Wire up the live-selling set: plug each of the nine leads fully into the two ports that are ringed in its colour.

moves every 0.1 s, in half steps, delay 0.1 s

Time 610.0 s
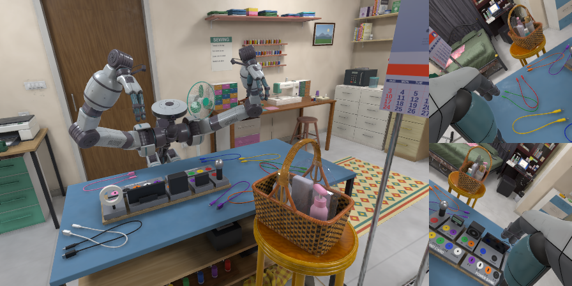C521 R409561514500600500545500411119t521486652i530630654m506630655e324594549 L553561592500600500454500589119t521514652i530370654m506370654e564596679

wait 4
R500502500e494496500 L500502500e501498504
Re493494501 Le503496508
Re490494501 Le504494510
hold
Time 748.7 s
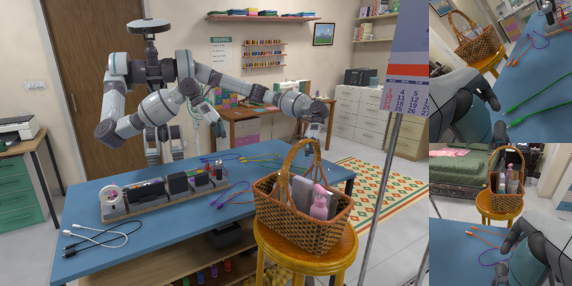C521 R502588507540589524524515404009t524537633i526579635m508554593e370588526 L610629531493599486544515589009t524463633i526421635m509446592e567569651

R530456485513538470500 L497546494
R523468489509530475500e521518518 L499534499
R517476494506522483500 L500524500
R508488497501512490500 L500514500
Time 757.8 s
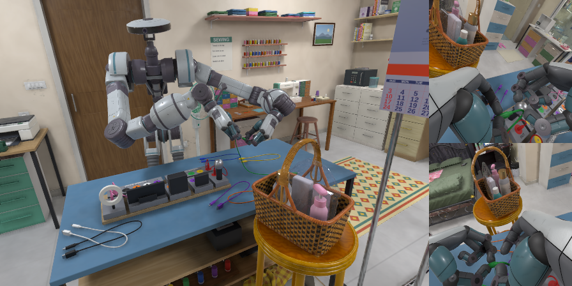C521 R521590507564575517501522402009t524537633i526579635m508554593e379589530 L529598509421560513500478598000t525455633i528431636m509444579e566572641

R501508501500506489500
R503514503500506483500
R503514503499506482500
R506514503500504486500
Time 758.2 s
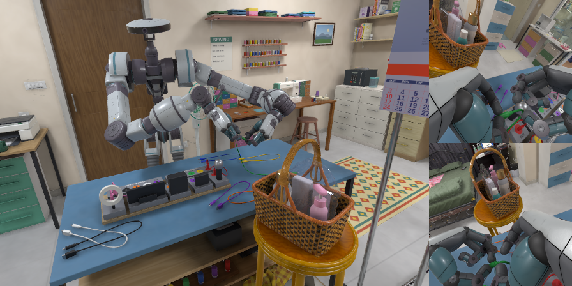C521 R522591507569571516500522402009t524537633i526579635m508554593e378593532 L529598509421560513500478598000t525455633i528431636m509444579e566572641

R510514504500504492500e496514510
R513510501
R511510503
hold
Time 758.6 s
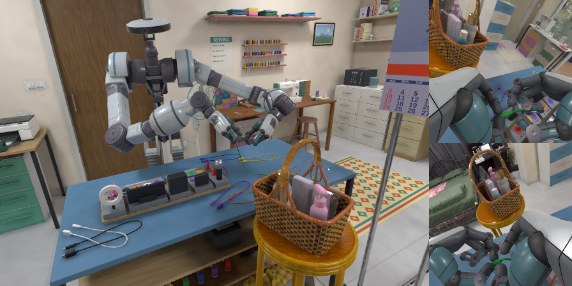C521 R524593508574566514499522402008t524537633i526579635m508554593e377597534 L529597509421560513500478598000t525455633i528431636m509444579e566572641

hold
hold
hold
Rt500503500i500498500
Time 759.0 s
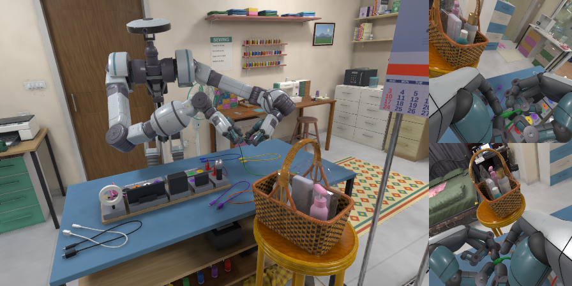C521 R525594508574566514499522402008t524537633i526579635m508554593e377597535 L529598509421560513500478598000t524455633i528431636m509444579e566572641

Rt500506500i501495500
Rt500505500
Ri501495500
Rt500502500i500495500
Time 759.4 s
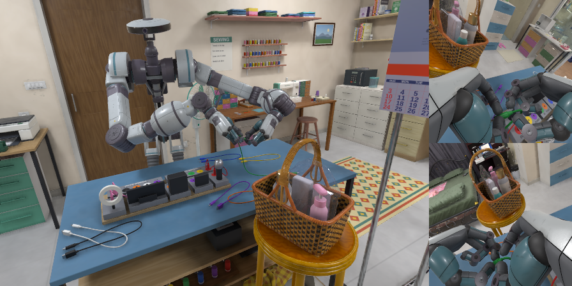C521 R525594508574566514499522402002t524542633i527575635m508554593e377597535 L529598509421560513500478598000t524455633i528431636m509444579e566572641

Rt500502500i500495500
Rt500503500i500495500
Rt500504500i501495500
Rt500504500i500500499
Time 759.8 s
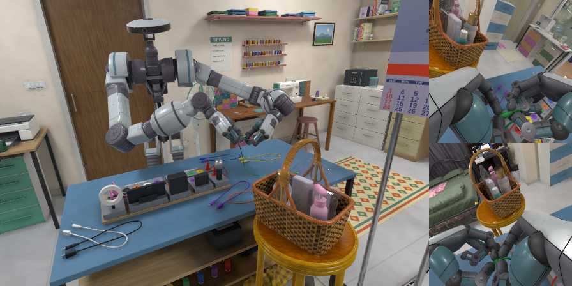C521 R525594508574566514499522402000t524544633i527569636m508554593e377597535 L529598509421560513500478598000t524455633i528431636m509444579e566572641

Rt500504500i500501500
Rt500504500 L499500499
Rt500504500
Rt500505500
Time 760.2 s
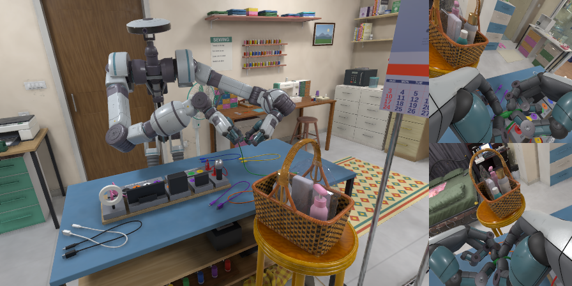C521 R525594508574566514499522402000t524548634i527570636m508554593e377597535 L529598509421560513500478598000t524455633i528431636m509444579e566572641

Rt500502498i500496498m500500499
Rt501503497i501494497m500500497
Rm500499496 Lt501495498i501507496
Rm500500496
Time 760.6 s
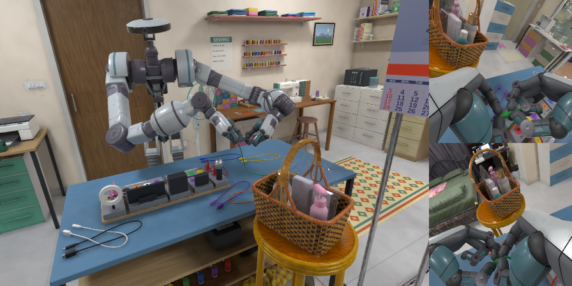C521 R524594508574566514499522402000t524549633i527570636m508554592e377597535 L529598509421560513500478598000t524455633i528431636m509444579e566572641

Rt500505498i501494498m500500496
Rm500500496
Rt500506497i501493497m500500496
Rm500500496
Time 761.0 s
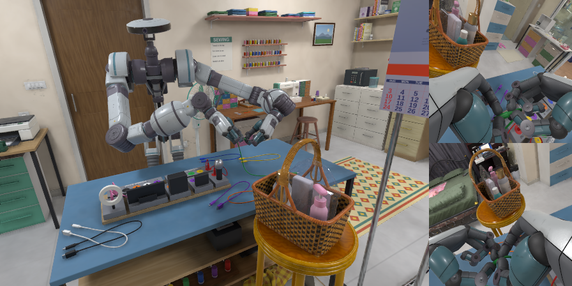C521 R525594508574566514499522402000t524548633i527569636m508554586e377597535 L529598509421560513500478598000t524455633i527431636m509444579e566572641

Rt501507497m500500496
Rm500500496
hold
Rm500501497
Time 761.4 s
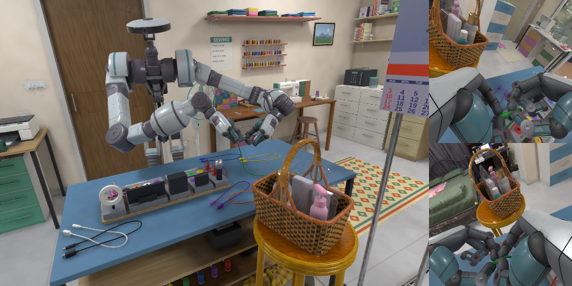C521 R524594508574566514499522402000t524549633i527569636m508554582e377597535 L529598509421560513500478598000t524455633i527431635m509444579e566572641

hold
hold
hold
hold
